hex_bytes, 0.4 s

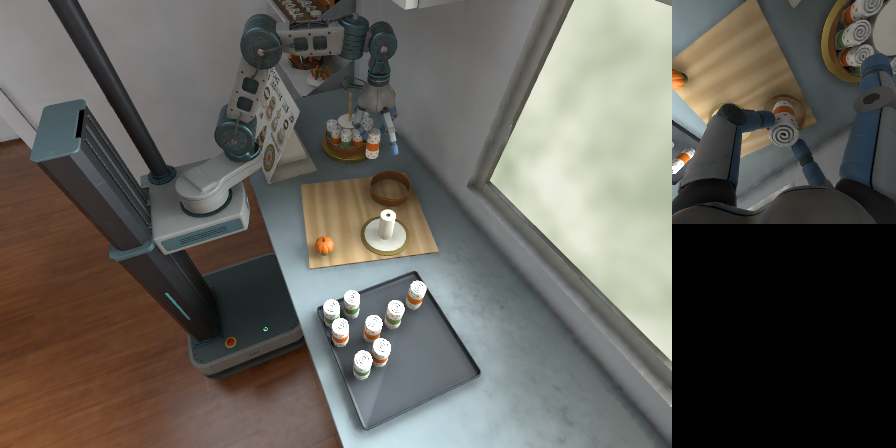R 106 618 859, 0 100 -1, 91 0 41, 39, tips 0 -29 157, 118 0 143, 0 28 158, -118 0 143. Base. Camera 1683, -1 78 63, 100 2 0

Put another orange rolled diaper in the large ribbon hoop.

C719947C58087FB856DA0800800800800800800800800800800800800800800800
